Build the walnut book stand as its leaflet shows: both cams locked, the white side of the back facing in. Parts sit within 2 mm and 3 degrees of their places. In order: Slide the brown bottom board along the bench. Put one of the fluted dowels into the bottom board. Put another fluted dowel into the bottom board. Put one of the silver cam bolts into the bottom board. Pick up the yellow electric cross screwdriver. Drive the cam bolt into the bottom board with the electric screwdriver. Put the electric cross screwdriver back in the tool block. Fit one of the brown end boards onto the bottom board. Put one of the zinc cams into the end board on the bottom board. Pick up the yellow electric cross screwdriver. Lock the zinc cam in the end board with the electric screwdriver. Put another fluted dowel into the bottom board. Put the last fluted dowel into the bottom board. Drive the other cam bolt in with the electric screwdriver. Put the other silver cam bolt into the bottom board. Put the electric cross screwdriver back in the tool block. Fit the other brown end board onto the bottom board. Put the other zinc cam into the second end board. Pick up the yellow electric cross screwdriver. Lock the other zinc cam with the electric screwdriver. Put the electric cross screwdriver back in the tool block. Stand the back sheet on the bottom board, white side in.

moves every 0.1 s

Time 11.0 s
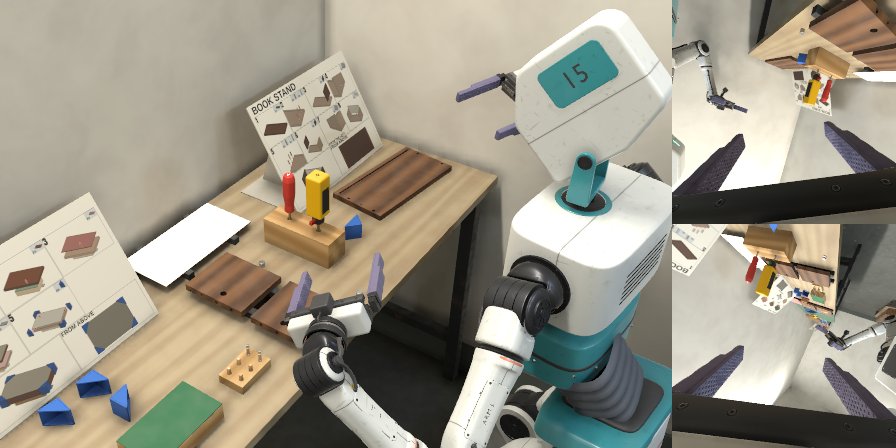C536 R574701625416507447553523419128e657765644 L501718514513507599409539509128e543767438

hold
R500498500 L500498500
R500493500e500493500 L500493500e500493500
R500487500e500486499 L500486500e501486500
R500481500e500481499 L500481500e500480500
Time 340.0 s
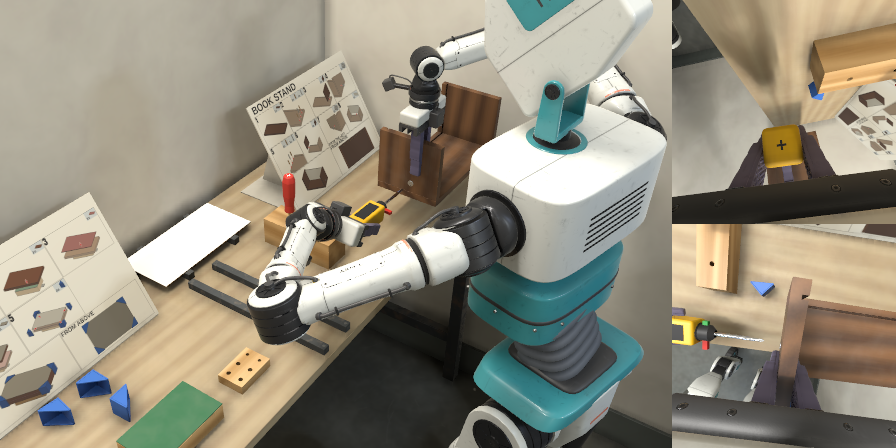C536 R545739627500600500556500583016e618654637 L515750590547551572417498556042e476702468

hold
L501498499500500499500
L501498499e499497501
Le499497501
L500499499
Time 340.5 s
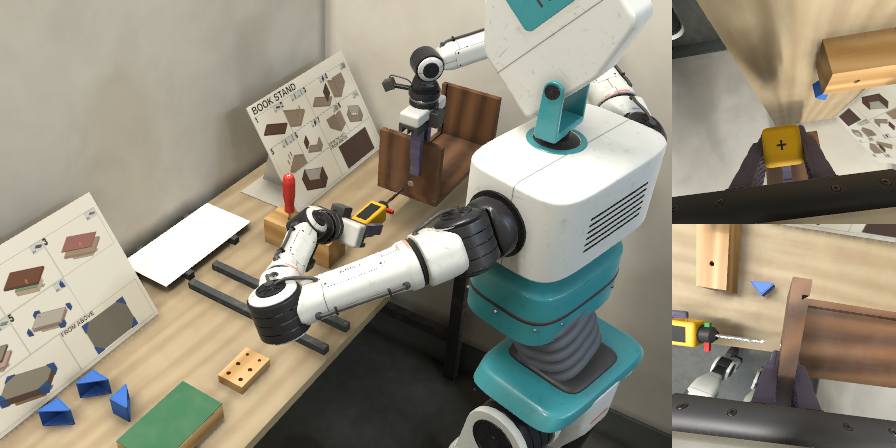C536 R545739627500600500556500583016e618655637 L516750590548550572417500556042e476703468

L501499499
L503499503
L506499507
L507500508
L507499508
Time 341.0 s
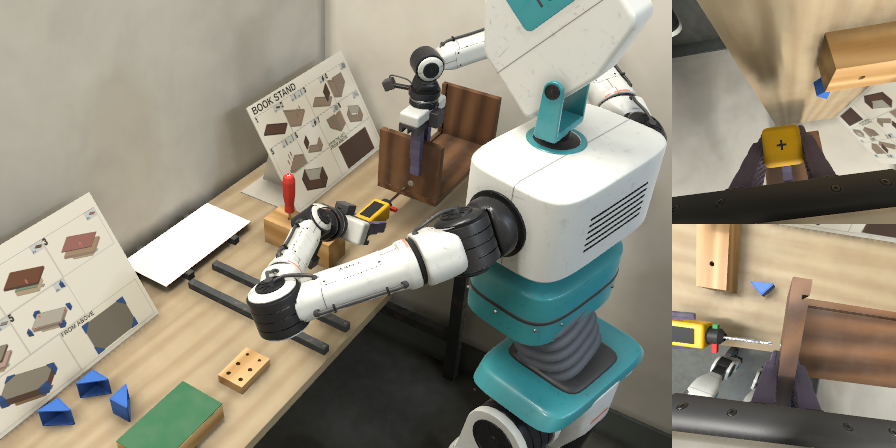C536 R545739627500600500556500583016e618654637 L518751593548550572417500556042e476703471

L504499504501501500500
hold
L501499499
hold
hold
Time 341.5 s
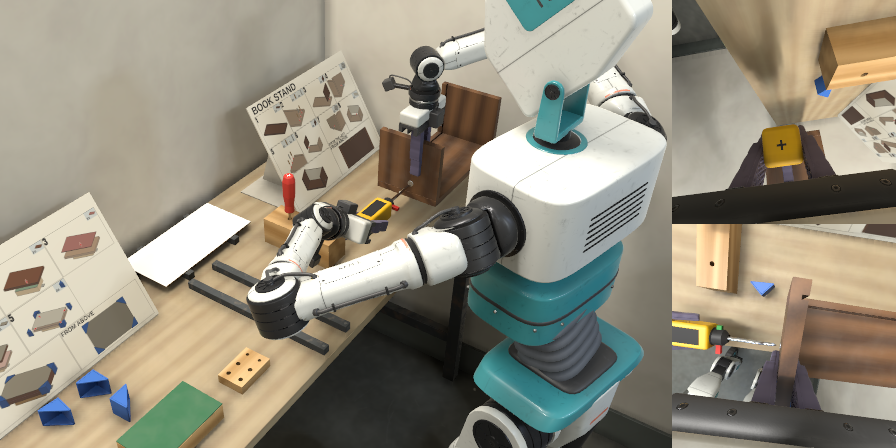C536 R545739627500600500556500583016e618654637 L519751594548550572417499556042e476704472

L501499501
L502499502500499499500
L502499502
L502498502
L502498503
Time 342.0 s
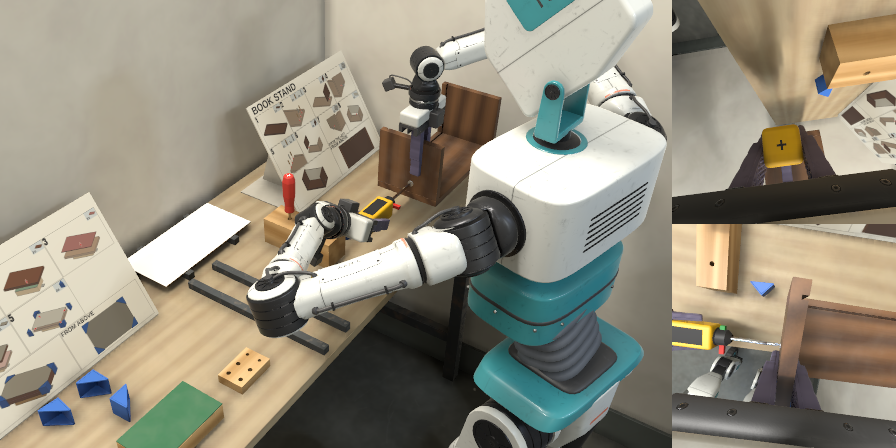C536 R545739627500600500556500583016e618654637 L520751596548550572417500556042e476704473

L502499503
L502499503
L503498503
L503498503
L503499504
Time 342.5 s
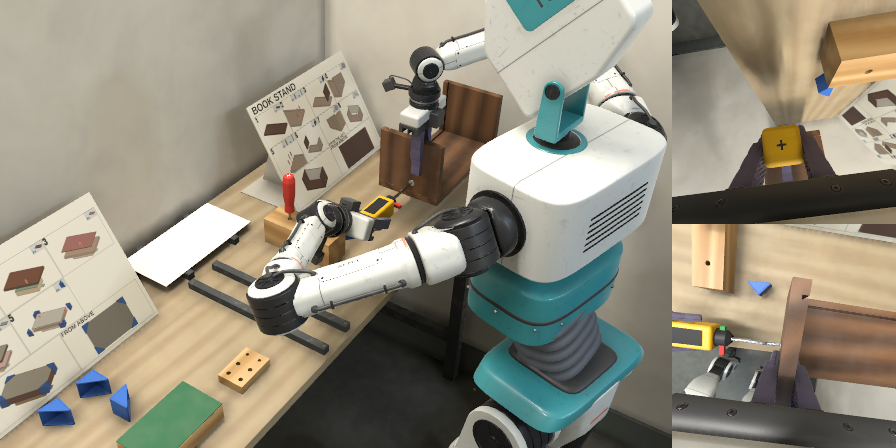C536 R545739628501600501556498583016e617654636 L521751597548550572417500556042e475705475

L504499505
L504499505
L504498505
L504498505
L505499506
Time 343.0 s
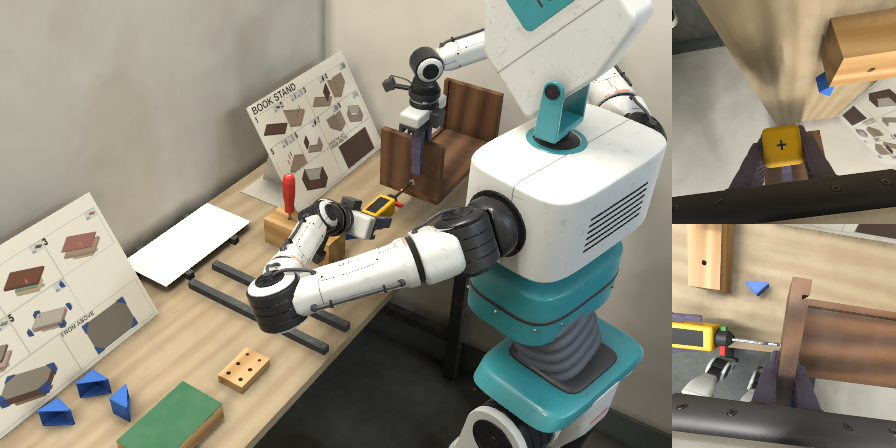C536 R546739629501600503557497582016e617654636 L521751598548550572417501556042e475705476

L505499507
L506499507
L506499507
L506499507
L507499508
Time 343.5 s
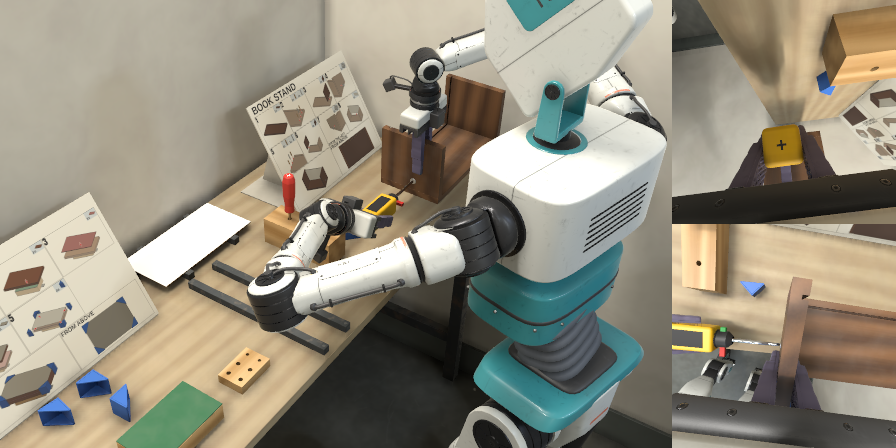C536 R546739630502600505557495582016e617654636 L522752599549550572417502555042e475706478

L507499508
L507499508
L507499508
hold
hold
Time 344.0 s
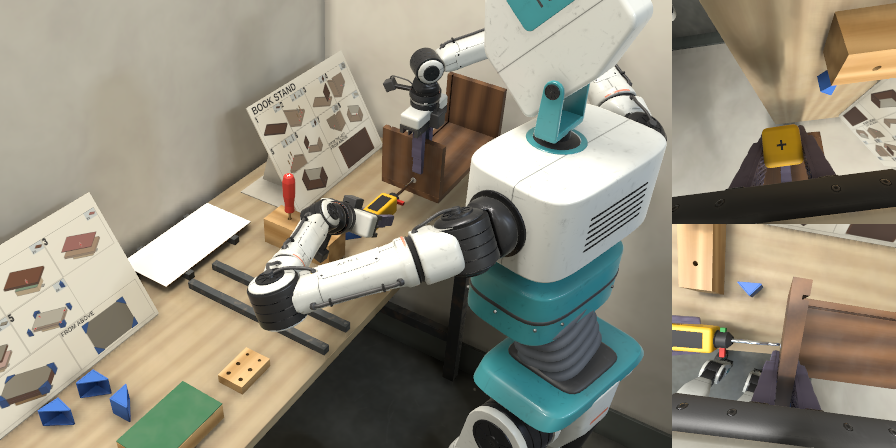C536 R546739630502600507558493581016e617653636 L523752600549550572417502555042e475706479

hold
hold
hold
hold
hold
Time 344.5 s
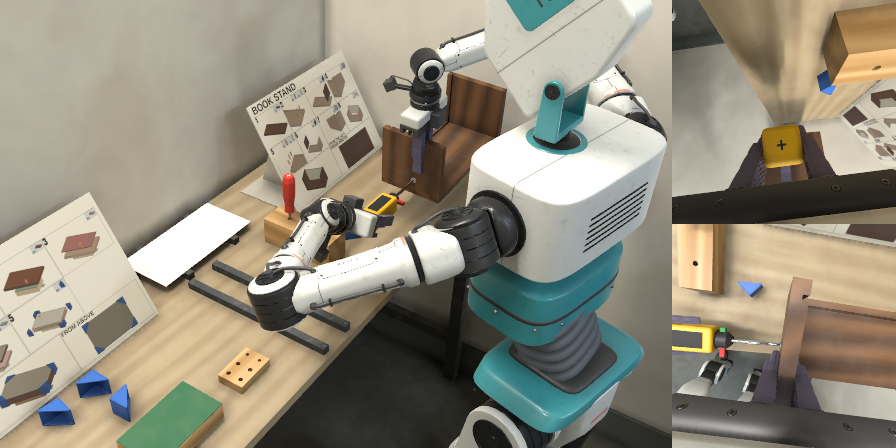C536 R546739630502600507558493582016e617653636 L523752600549549572417502555042e475706479

hold
hold
L503498503
L501497499
L499497496
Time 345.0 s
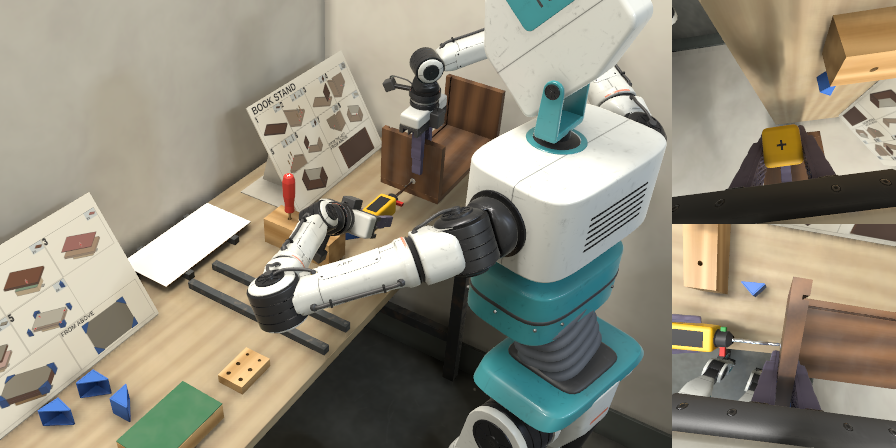C536 R546739629502600504557496582016e617653636 L522751599549550572417502555042e475706477

L498497495
L497497495
L496497493
L494498490
L491499486
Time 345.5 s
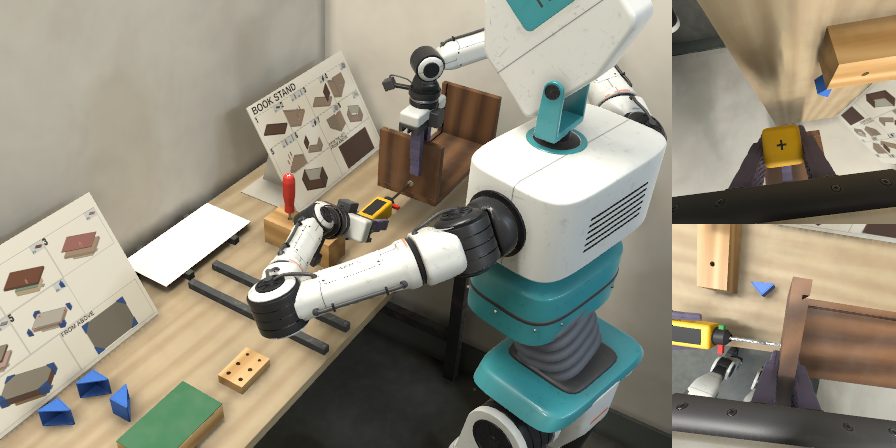C536 R545739627499600500556501583016e618654637 L519751594548550572417500556042e476705473

L490499485
L491498486
L495499491
hold
hold
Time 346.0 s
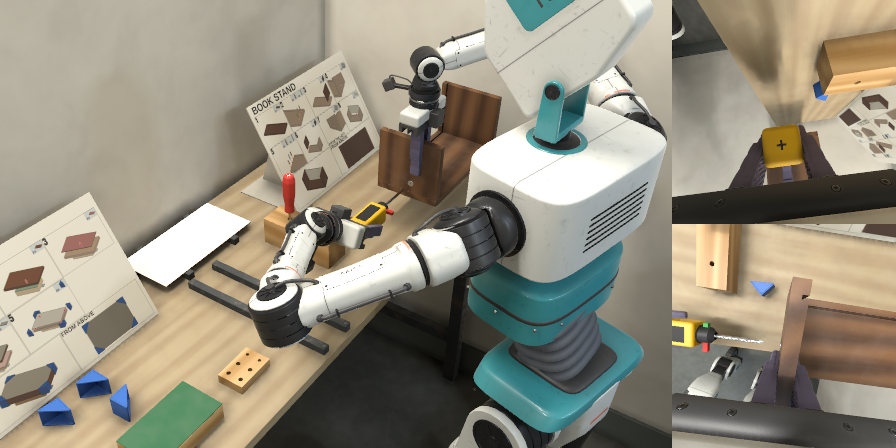C536 R545739627500600500556500583016e618655637 L516751590548550572417500555042e477703467

L490492496501502510500
L480485495502505521500
L479478502503508529500
L482476512502510533500e492481520
L483474517500512534500e491481532
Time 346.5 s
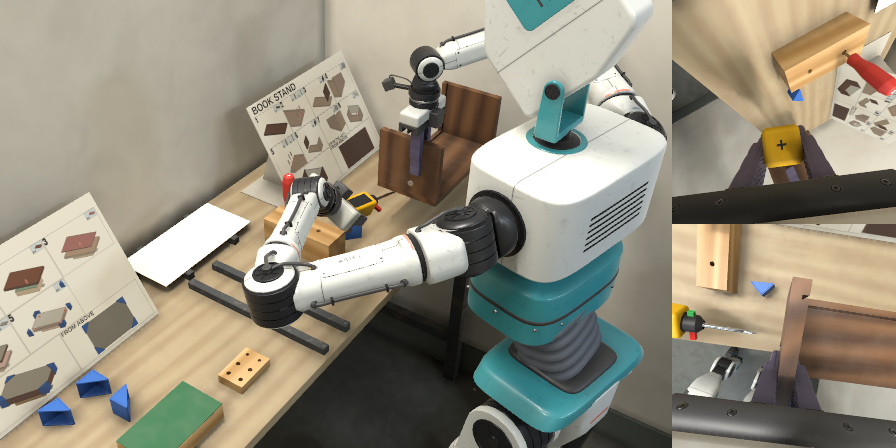C536 R545739627500600500556500583016e617654637 L506741592530568568434463566042e474696470

L483474517498514534500e492482537
L483477516497515533500e494481538
L483480516495516532500
L483483515493517531500
L483485516492517531500
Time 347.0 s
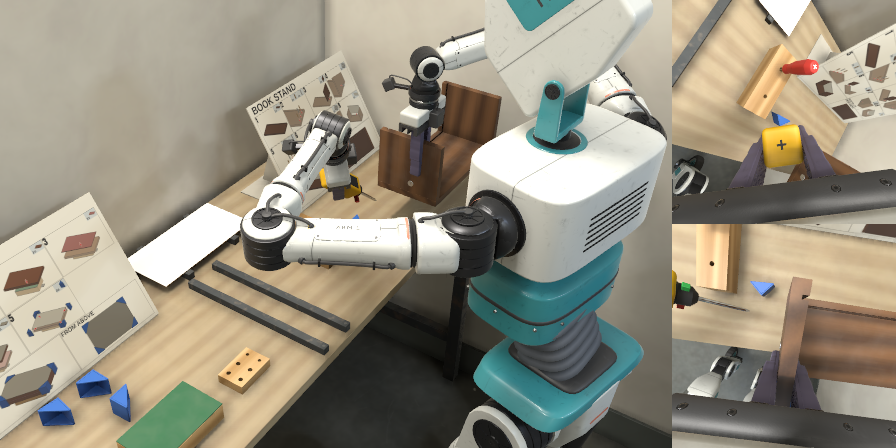C536 R545739627500600500556500583016e617654636 L496731601501584554488447584042e471685492

L483488515491518531500
L483490515490518530500e508478538
L482493515487519529500e512477540
L483494515484519527500e515478540
L484494514482519525500e519481542
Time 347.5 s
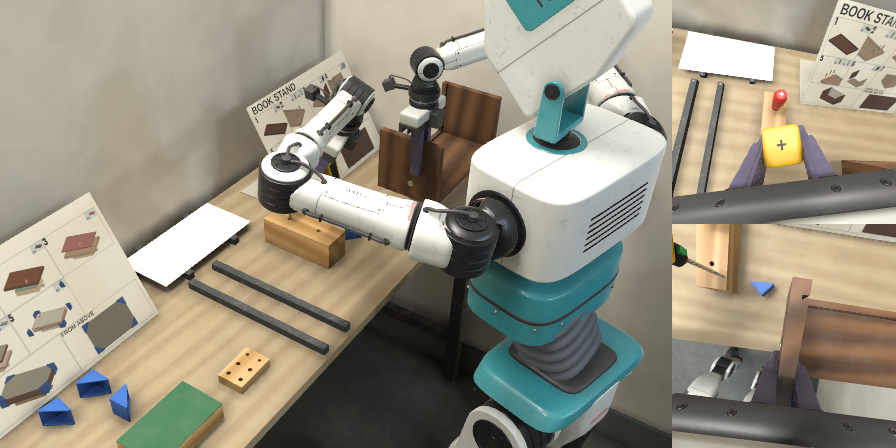C536 R545739627500600500556500583016e617655636 L487727610469588536542479588042e476673514

L485493513482517523500e520482537
L491495507488511514500
hold
hold
L500499499
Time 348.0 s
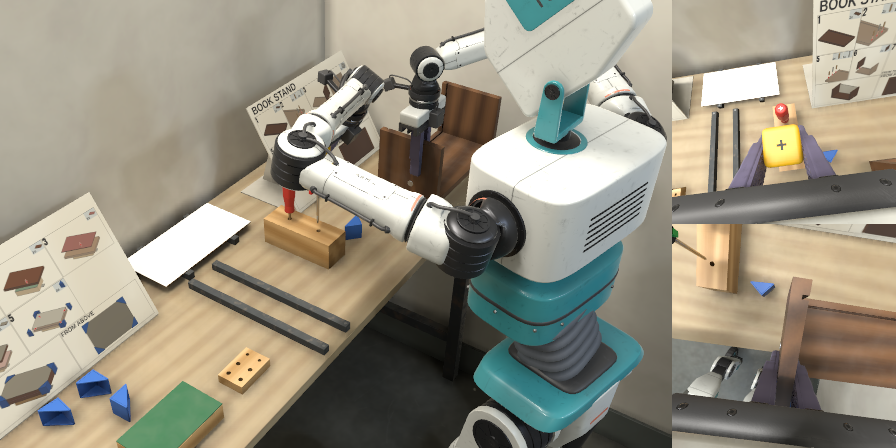C536 R544739627500600500556500583016e618654637 L483726612458587527556500583042e482668524

hold
hold
hold
L501502499
L501505499
L500507499
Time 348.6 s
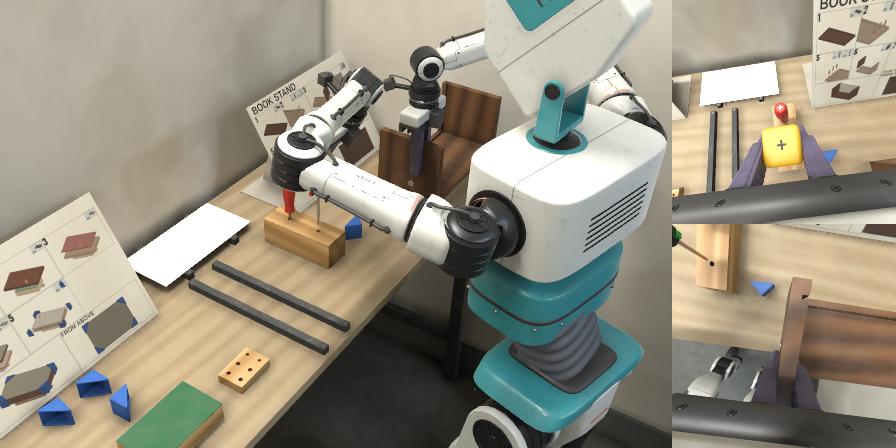C536 R545739627500600500556500583016e618654637 L483728612459587528556500583042e482669524

L500507499500500499500
L501508499
L501509499
L501510499
L500511499
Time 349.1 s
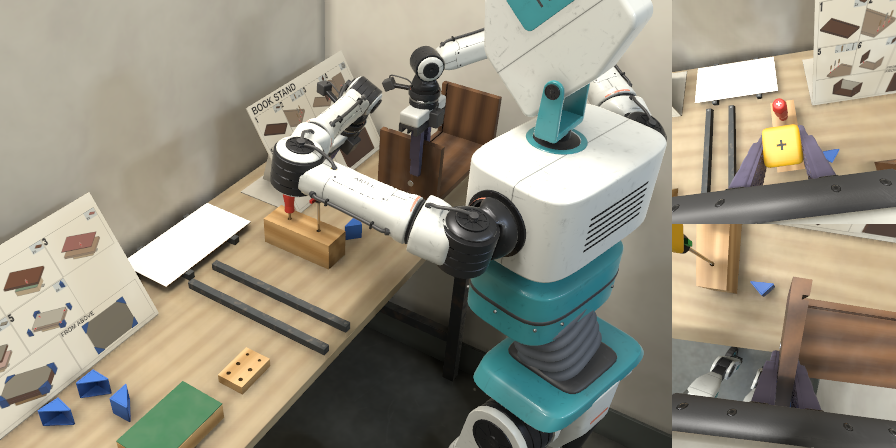C536 R545739627500600500556500583016e618654637 L483733612459587527555500583042e481672525

L500516499
L500521499
L501522500
L501521500e500509502
L501516500e501506503
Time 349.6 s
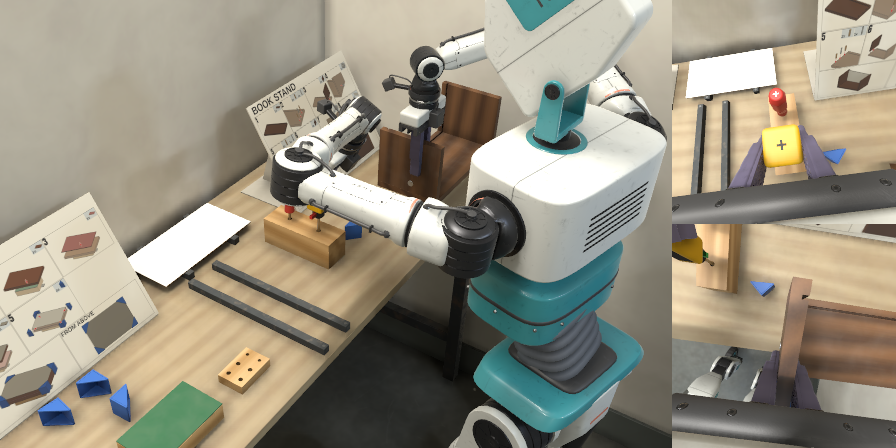C536 R545739627500600500556500583016e618654637 L483744612459587527556500583042e481678525

L500510499e500505501
L500504499e500501500
hold
hold
hold
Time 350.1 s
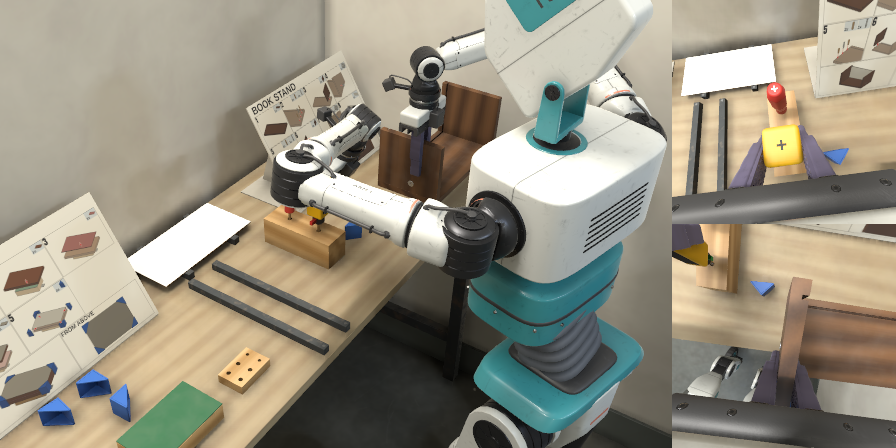C536 R545739627500600500556500583016e618655636 L483747612459587527556500583042e481679525

hold
L500500500500500500528
hold
hold
hold
hold
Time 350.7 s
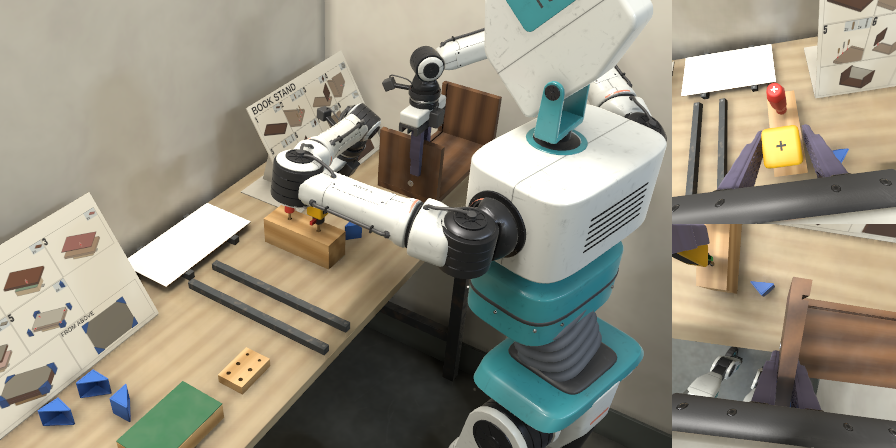C536 R545739627500600500556500583016e618655636 L483747612459587527556500583069e481679526

L501500499
hold
hold
R493506512505502497500 L505486496
R485515523505504497500e483512499 L511473492
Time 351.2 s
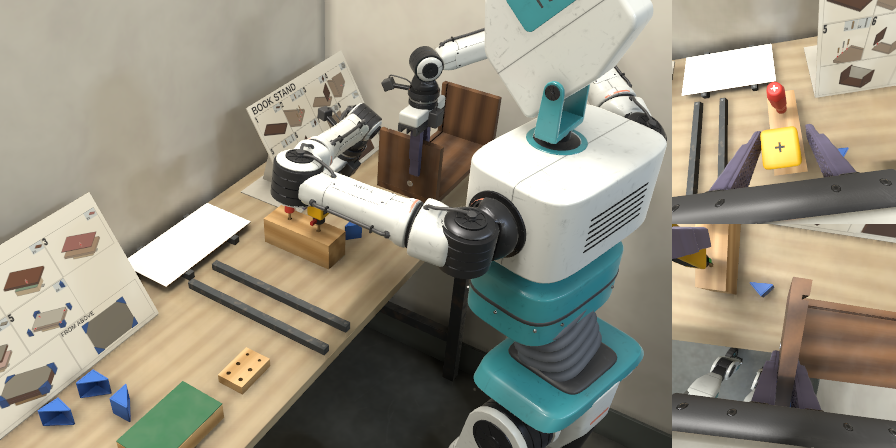C536 R543740629500600500557500582016e616656636 L484745612459587527556500583070e481678525

R481519526505505498500e480514498 L513468490
R481518526506506498500e479512495 L513468490
R484519522506505497500e479512494 L513467490
R488521517506504497500e481512494 L512470491
R493521511e487509495 L508482494
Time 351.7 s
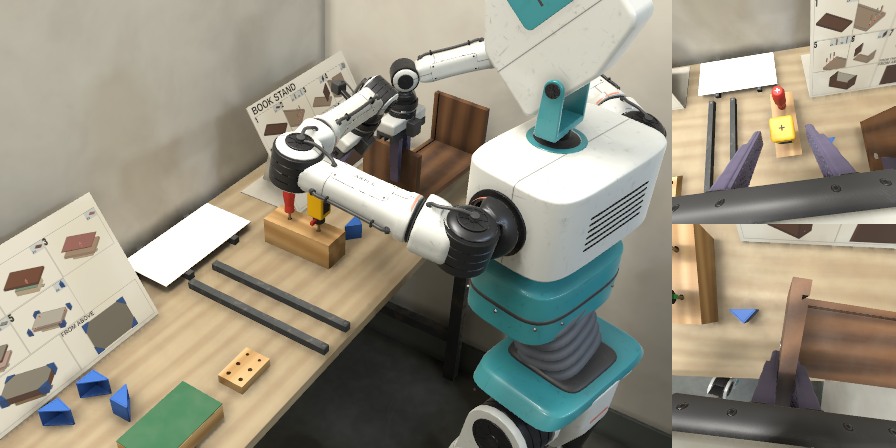C536 R534753640500600501564500577016e607667636 L491728607459587527556500583070e481668523

R498520505e491507496 L503494498
R500518502e492505496 L500499499
R501518501e493505496
R501513501e493503496
R501507500e493501496
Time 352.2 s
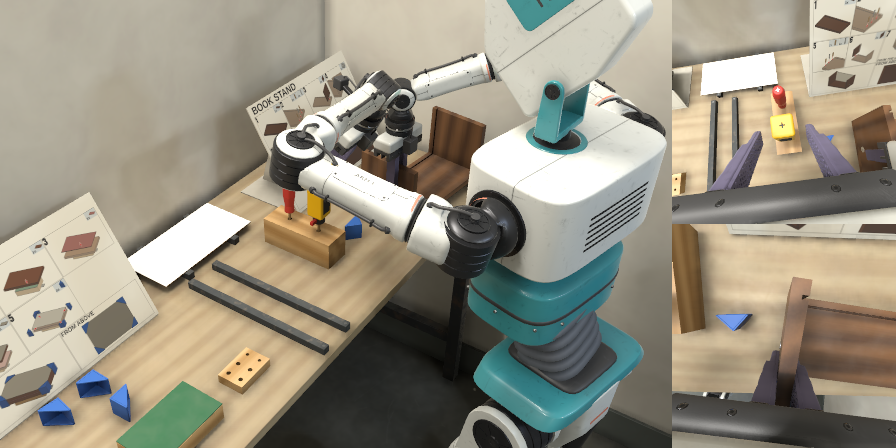C536 R533765642500600501565500576016e605673637 L492727607459587527556500583070e481668523

R501504501e494499496
R501504501e495499496
R501504501e495499496
R501504500e494496495
Re494494495
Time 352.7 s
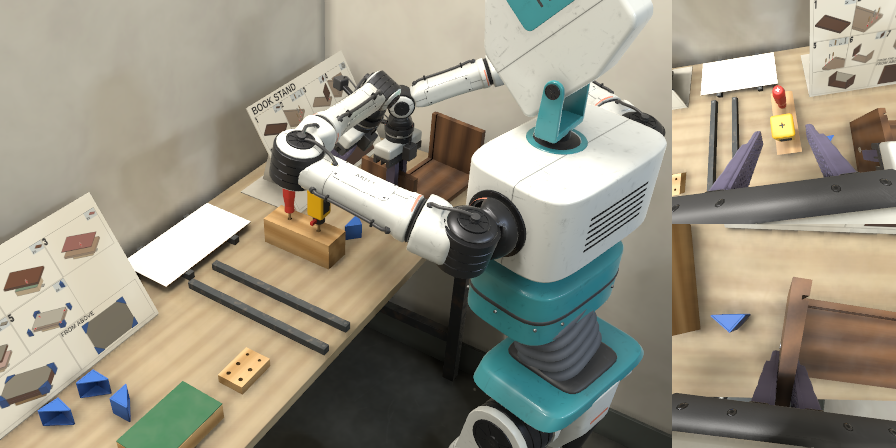C536 R533768642500600501564499576016e604675636 L492727607459587527556500583070e481668523

R501500501e496495496
Re496498497
Re496496498
Re496495497
R501500500505500497500e496495496
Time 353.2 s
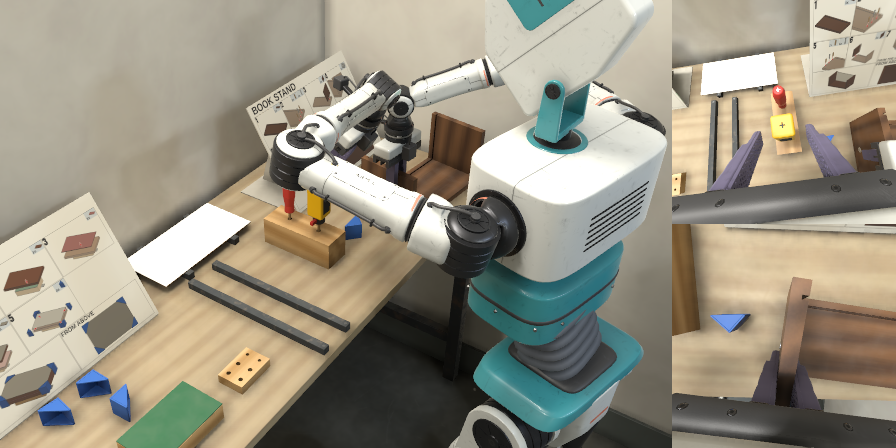C536 R533768642500600501565499576016e603675636 L492727606459587527556500583070e481668523

Re496494497
R500497500
R500500500500500500529
hold
hold
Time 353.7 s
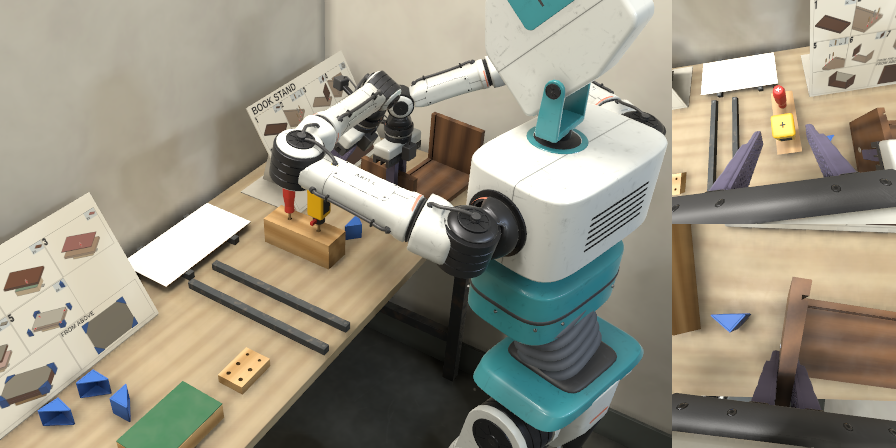C536 R533768642500600500564500577026e603676636 L492727606459587527556500583070e481668523

hold
hold
hold
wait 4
R500500499
R499500499
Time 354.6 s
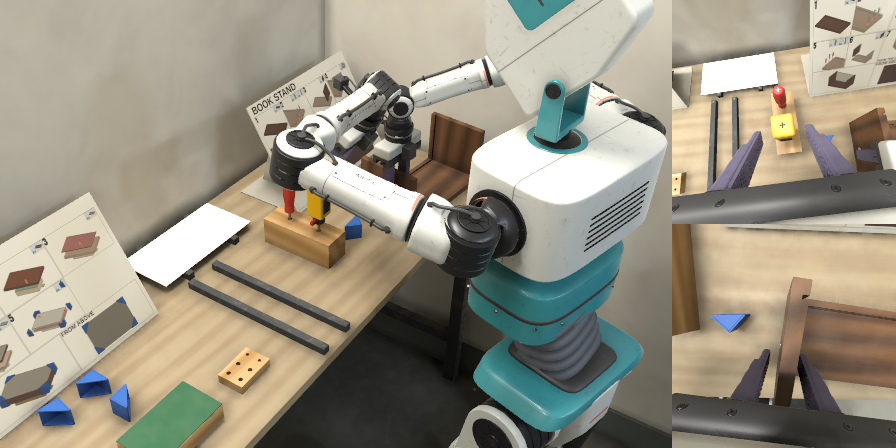C536 R533768641500600501564499576045e603675636 L492727606459587527556500583070e481668523

hold
hold
R500482500 L510500489
R500464500 L519500478
R500457499 L523499473
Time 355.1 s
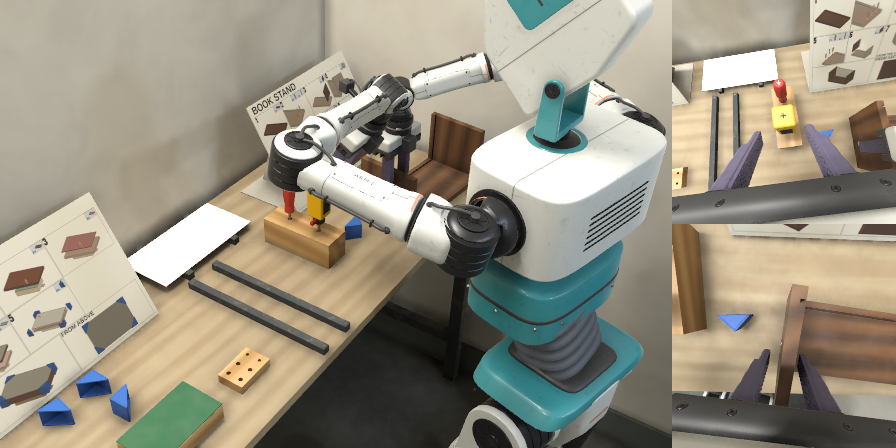C536 R533761641500600501564499576045e605671636 L496727602459587527556500583070e481667521

R500459499e503478497 L520500475
R498459499e501478495 L512501486
R495459496e499481494 L504500496
R488462490e490484490
R480465484e482485485
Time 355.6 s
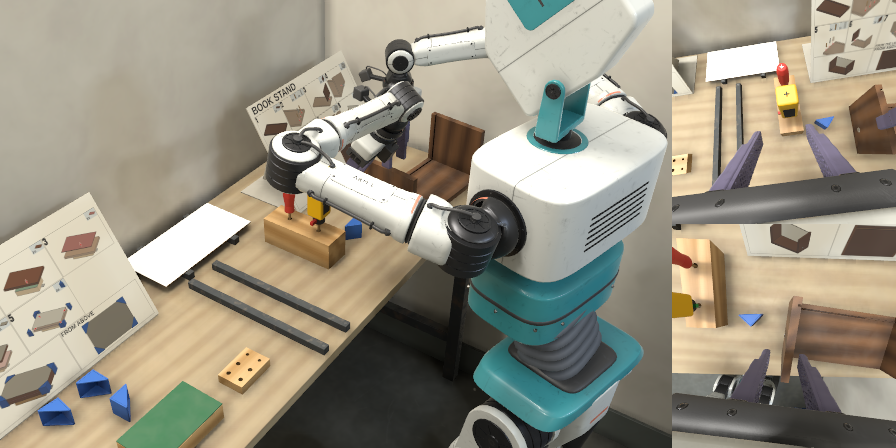C536 R530738639500600501565499576045e604661633 L502727595459587527556500583070e480667520

R476468480
R477470480
R486482487
hold
hold
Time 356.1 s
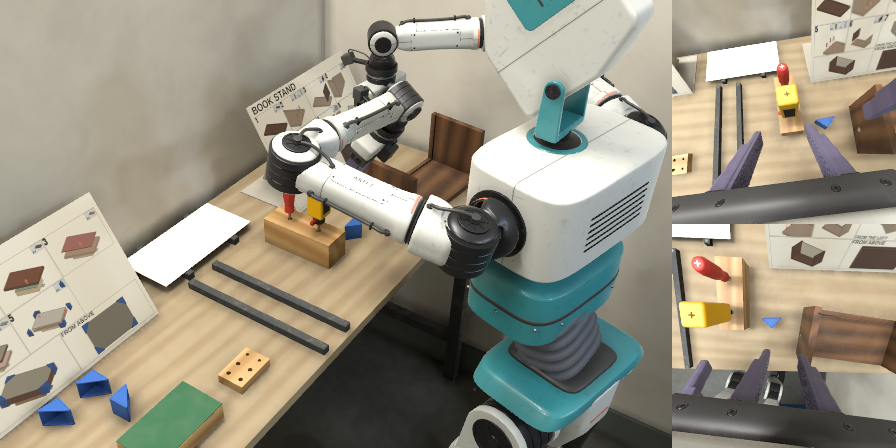C536 R521726631501600501564499576045e596657627 L502727595459587527556500583070e480667520

hold
hold
hold
B499500503
B496500513
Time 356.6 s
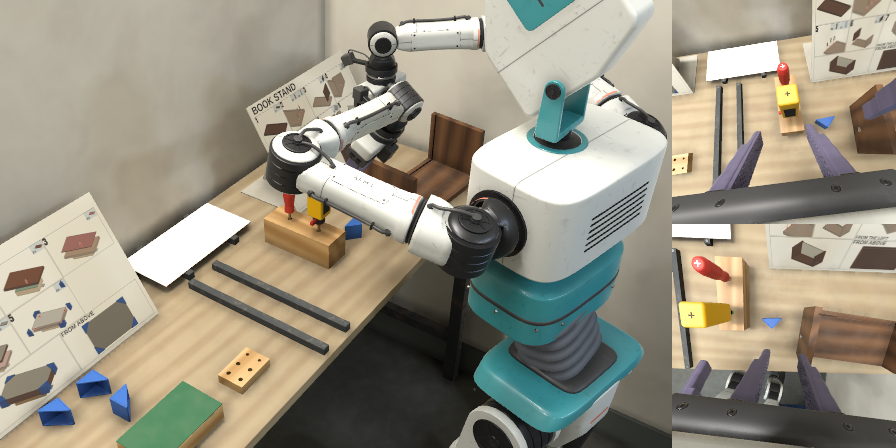C536 R521727631500600501564499577045e596657627 L501727594459587527555500584070e480667519

B492500528
R499499498 L500500498 B488500542
B484499554
L499500498 B482499562
R500500499 L500499499 B480499568
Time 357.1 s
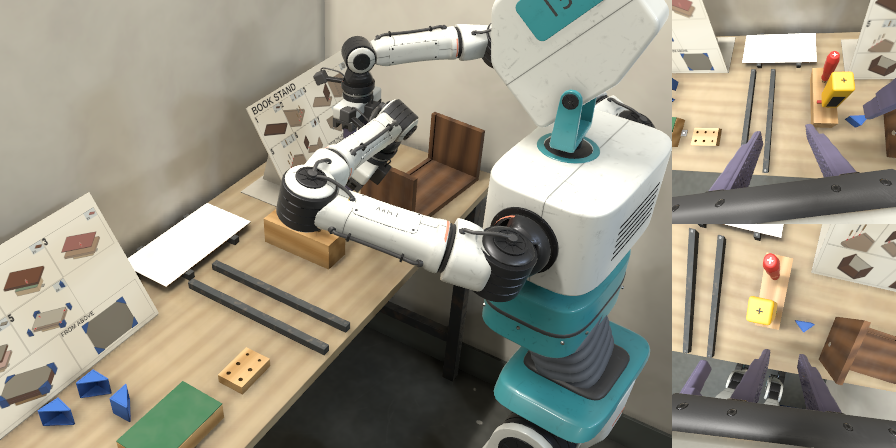C536 R507727607500600501548499588045e583657619 L494727568455587519538500592070e487667494

B479499572
B479498572
R500499500 B480498568
B482499562
B485499553
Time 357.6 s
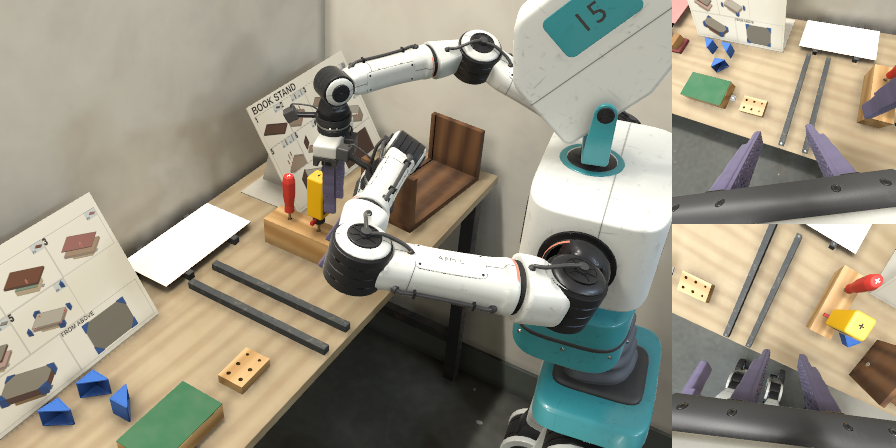C536 R495726573500600501524499597045e566657603 L494726531451587507513500599070e505667457

B488499541
R500500502 B492500528
L500500502 B496500514
R500501502 L500501502 B503500508
B511500515
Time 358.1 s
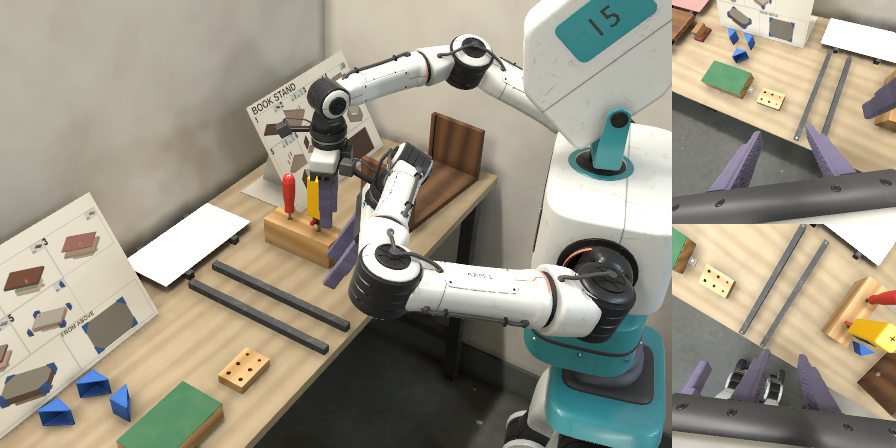C536 R493726562500600501516499599045e560657597 L495726521451587503505500600070e514667446

R499501500 L499501500 B519501530
B527501544
B535502556
R499501499 L499500499 B540502564
B543503570
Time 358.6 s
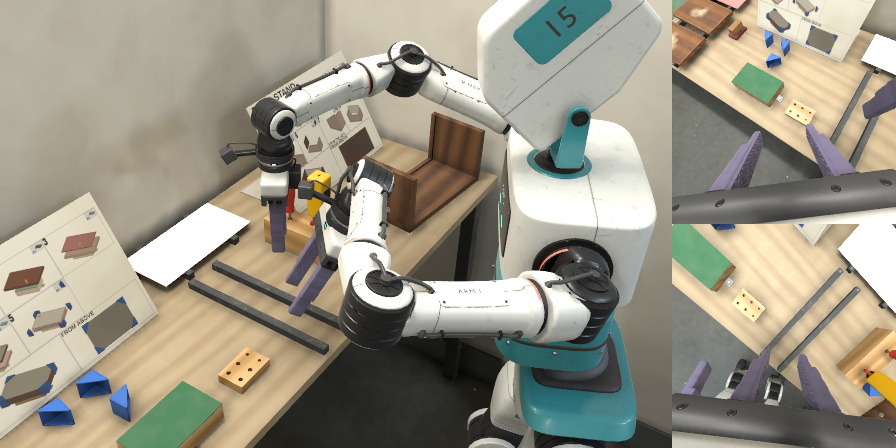C536 R467727540500600501497499600045e530657588 L477727500452587493485500599070e511667431

B544503572
R500499499 L500500499 B544503571
B541503567
B537502560
B531502551
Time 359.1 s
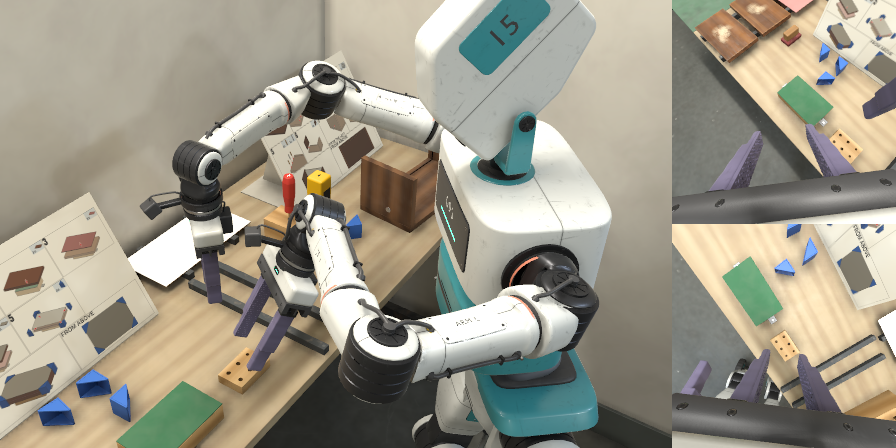C536 R441727504500600501472499596045e489657566 L461727468455587481461500592070e512667410

B524501539
L501500501 B515500525
R501499502 L501499502 B506500510
R501499503 L501499503 B501500497
B499500485
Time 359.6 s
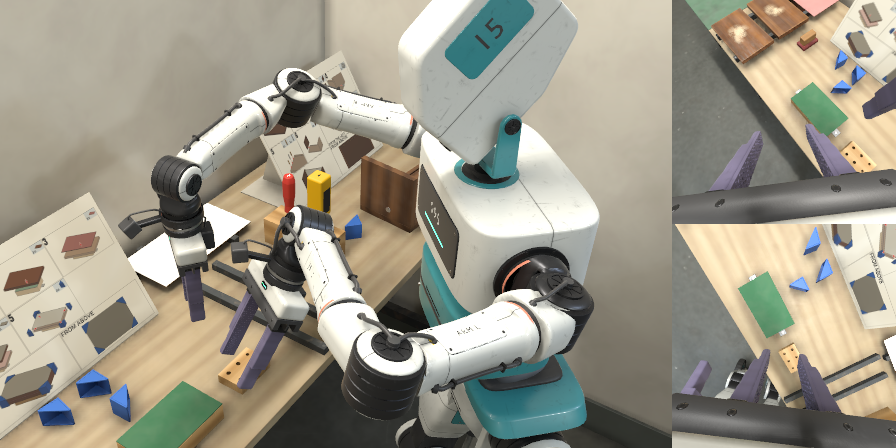C536 R437726496499600501467499594045e478657558 L458726461456587479456500590070e512667404

L499500500 B500500473
R499501501 L499500501 B500500462
B501500453
R500500502 L500500501 B501500445
B500500437
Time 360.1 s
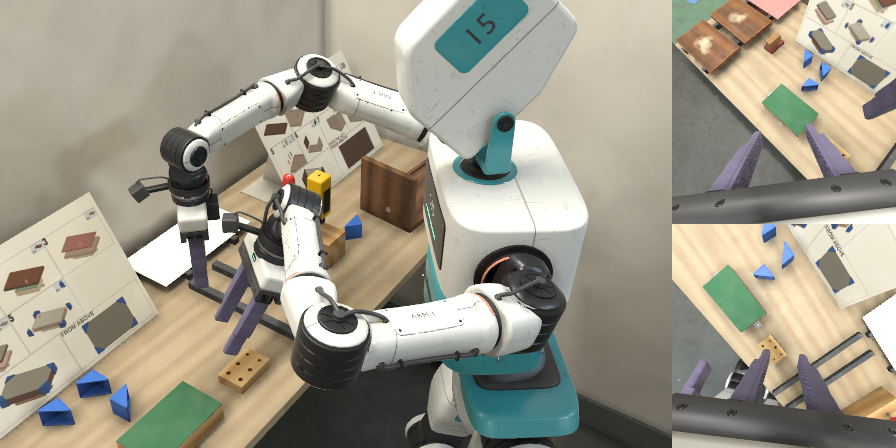C536 R436727521499600501483499599045e486657573 L451727482453587486472500596070e497667415

B500500431
L500500501 B500500426
L500500501 B500500423
B500500423
B500500424
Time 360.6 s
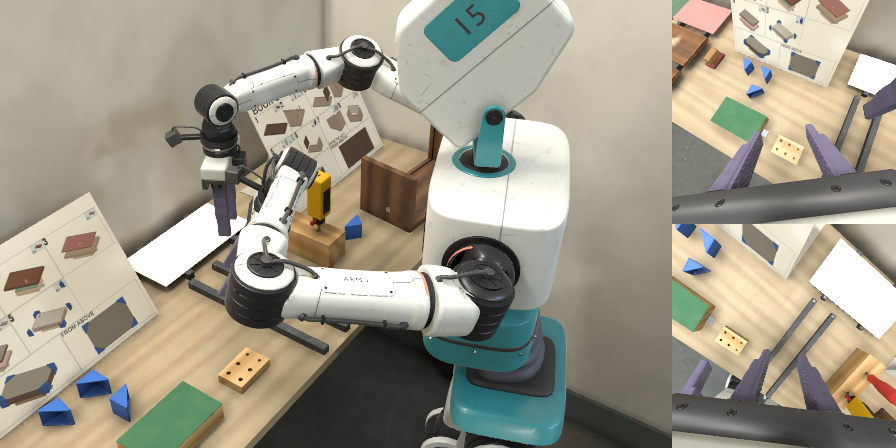C536 R445727560500600501512499599045e508657595 L448727518451587500501500600070e473667441

B500500426
B500500430
B500500436
B500500443
B500500451
